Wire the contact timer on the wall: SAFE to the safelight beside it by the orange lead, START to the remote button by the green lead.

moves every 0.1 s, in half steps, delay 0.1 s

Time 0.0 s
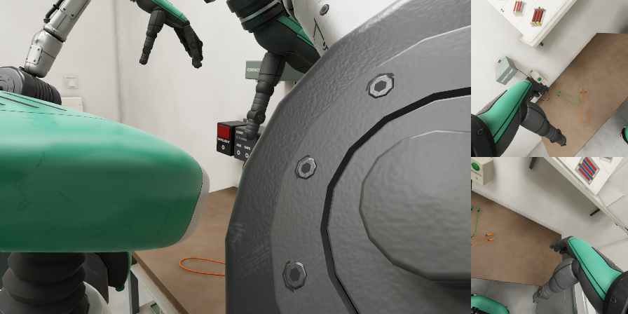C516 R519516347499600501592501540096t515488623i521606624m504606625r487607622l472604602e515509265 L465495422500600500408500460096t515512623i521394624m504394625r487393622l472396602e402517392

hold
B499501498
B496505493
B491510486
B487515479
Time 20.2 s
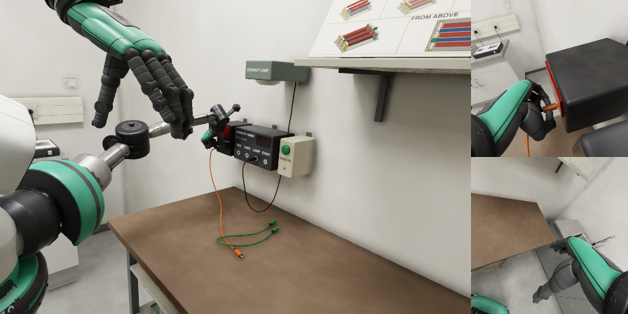C516 R471516345500600501598500479096t515488623i521606624m504606625r487607622l472604602e419509281 L487580561532589531570500428001t516465605i519443608m506454563r490457556l478458551e426552472

L513504510t506475483i506524480
L513504510
L502504503500500500500t506475483i506524481
L501504502
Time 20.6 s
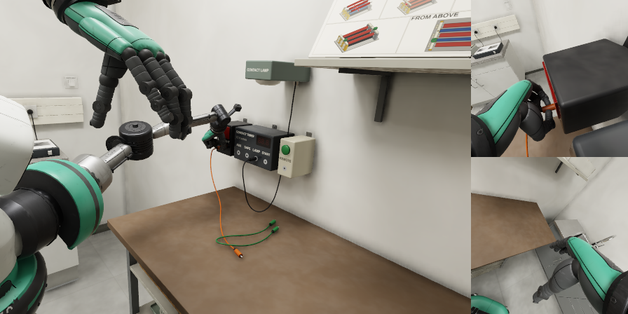C516 R470516345500600501598500479096t515488623i521606624m504606625r487607622l472604602e419509281 L488579561532589532570500428001t515465605i518443608m506454563r490457556l478458551e428553471

hold
hold
hold
hold
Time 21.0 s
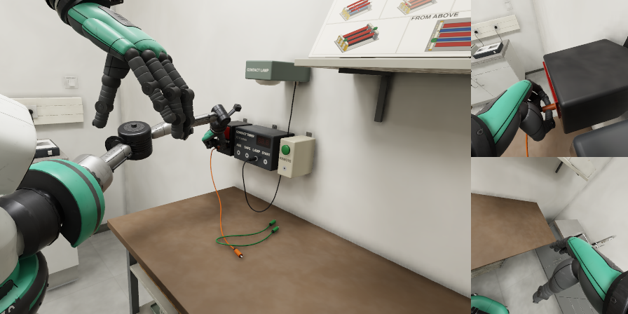C516 R471516345500600501598501479096t515488623i521606624m504606625r487607622l472604602e419509281 L488579561532589531570500428001t515465605i518443608m506454563r490457556l478458551e427553472

L502504499
L500504497
hold
L499504498
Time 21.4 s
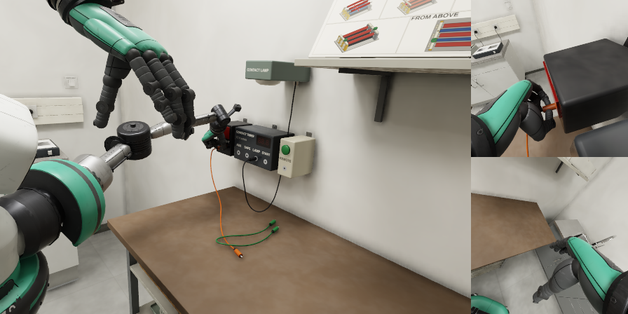C516 R471516346500600501598501479096t515488623i521606624m504606625r487607622l472604602e419509281 L487580561532589531570500428001t516465606i518443608m506454563r490457556l478458551e426553472

hold
hold
hold
Lt503481487i504520486
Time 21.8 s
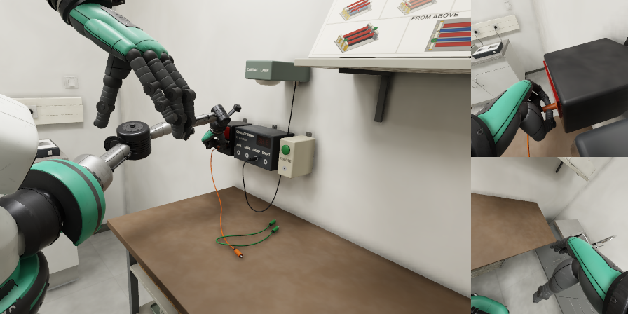C516 R471516346500600501598501479096t515488623i521606624m504606625r487607622l472604602e419509281 L487580561532589531570500428001t516465606i519443608m506454563r490457556l478458551e426553472

Lt501493496i501508496
Lt500501500i499500500
Lt500502500i500499500
Lt500502500i500499500
